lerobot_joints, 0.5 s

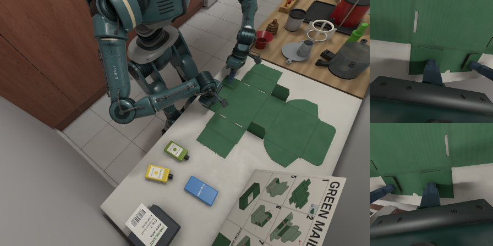R joints 31 38 -59 112 56 -76 58, 361 -79 22, 1 36 -93, 1 -93 -36, 0. L joints 42 39 -72 111 60 -70 64, 360 67 22, 0 -35 -94, 0 -94 35, 0. Torso joints 402. Base. Camera 599 -526 710, -35 35 -87, 79 61 -8
{"right_j1.pos": 31.3, "right_j2.pos": 37.7, "right_j3.pos": -58.7, "right_j4.pos": 111.6, "right_j5.pos": 56.4, "right_j6.pos": -76.2, "right_j7.pos": 57.9, "right_grip.pos": 0, "left_j1.pos": 41.9, "left_j2.pos": 38.7, "left_j3.pos": -71.7, "left_j4.pos": 110.7, "left_j5.pos": 59.9, "left_j6.pos": -70.4, "left_j7.pos": 64.5, "left_grip.pos": 0, "t1.pos": 401.8, "forward.pos": 0.0, "left.pos": 0.0, "turn_left.pos": 0.0}

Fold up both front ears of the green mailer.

{"right_j1.pos": 36.8, "right_j2.pos": 41.4, "right_j3.pos": -57.9, "right_j4.pos": 117.9, "right_j5.pos": 58.4, "right_j6.pos": -88.7, "right_j7.pos": 62.3, "right_grip.pos": 0, "left_j1.pos": 47.7, "left_j2.pos": 42.2, "left_j3.pos": -70.9, "left_j4.pos": 116.7, "left_j5.pos": 62.3, "left_j6.pos": -82.7, "left_j7.pos": 68.3, "left_grip.pos": 0, "t1.pos": 401.5, "forward.pos": 0.0, "left.pos": -0.1, "turn_left.pos": 0.0}
